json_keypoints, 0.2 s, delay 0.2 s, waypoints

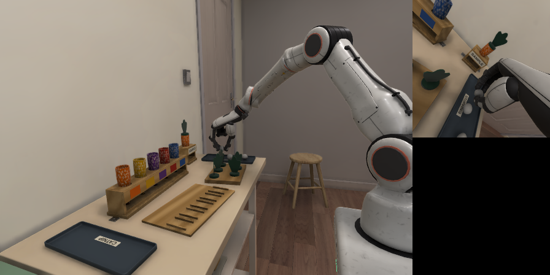R 671 -434 829, 13 -18 -98, 99 12 11, 17, tips 21 47 176, 34 85 177, 9 86 177, -14 57 88, -30 57 79. Base. Camera 227 621 1103, 44 -88 -19, -90 -44 -4
{"arm": {"points": [655.2, -412.2, 946.4, 652.8, -435.8, 827.3, 689.5, -431.3, 831.5], "thumb": [21.4, 46.6, 176.1], "index": [33.8, 84.5, 177.4], "middle": [8.7, 85.6, 177.5], "ring": [-13.9, 57.3, 87.6], "little": [-30.1, 56.8, 79.1]}, "base": [0.0, 0.0, 0.000]}

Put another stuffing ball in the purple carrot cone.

{"arm": {"points": [656.6, -322.2, 986.4, 652.2, -340.8, 866.6, 686.1, -334.9, 869.5], "thumb": [21.3, 48.2, 175.6], "index": [33.7, 83.9, 177.2], "middle": [8.6, 85.1, 177.1], "ring": [-13.8, 58.1, 85.9], "little": [-29.5, 56.8, 79.0]}, "base": [-0.2, 0.0, 0.000]}
